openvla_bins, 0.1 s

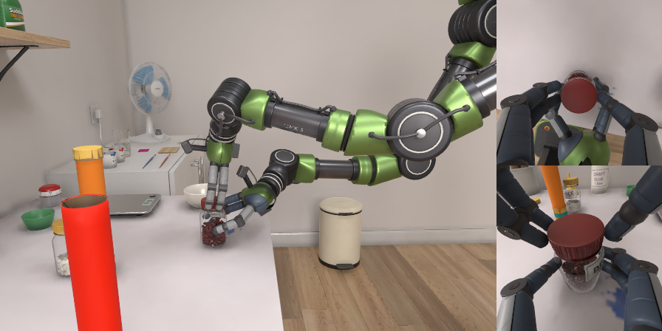R -76 133 874, -84 50 -20, -34 -21 92, 53, tips 0 -35 145, 12 35 147, -12 36 146. L -80 76 861, -15 97 20, -16 -22 96, 52, tips 0 35 145, 12 -35 147, -12 -34 146. Camera 1117, -2 -97 -23

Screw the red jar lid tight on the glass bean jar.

128 128 128 128 128 128 77 128 128 128 128 128 128 128 128 128 128 128 128 127 94 120 108 128 129 128 128 128 128 128 128 128
